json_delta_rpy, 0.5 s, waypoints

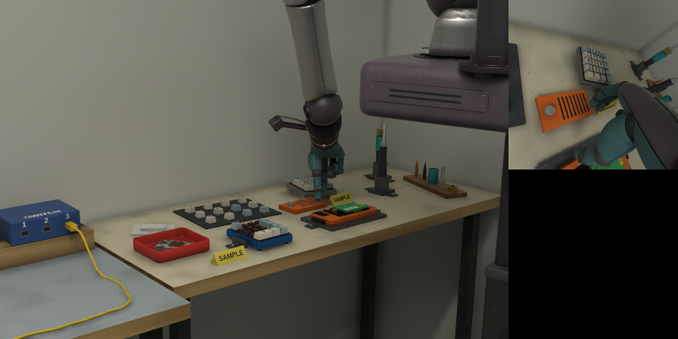R 488 -239 871, -3 -1 -100, 53 -85 -1, 67, tips 15 6 124, 24 88 126, 6 88 125, -10 40 66, -22 39 60. Base. Camera -442 1091 1311, 63 -74 -24, -76 -65 0

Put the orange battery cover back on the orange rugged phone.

{"arm": {"position": {"x": 51.3, "y": 7.6, "z": -8.3}, "rotation": {"roll": 0.3, "pitch": -1.7, "yaw": 45.7}, "thumb": {"thumb_x": 0.1, "thumb_y": -0.2, "thumb_z": 0.0}, "index": {"index_x": 0.0, "index_y": 0.7, "index_z": 0.0}, "middle": {"middle_x": 0.0, "middle_y": 0.2, "middle_z": 0.0}, "ring": {"ring_x": 0.0, "ring_y": 0.0, "ring_z": 0.1}, "little": {"little_x": 0.5, "little_y": -0.7, "little_z": -0.5}}, "base": {"forward": 0.0, "left": 0.2, "turn_left": 0.0}}
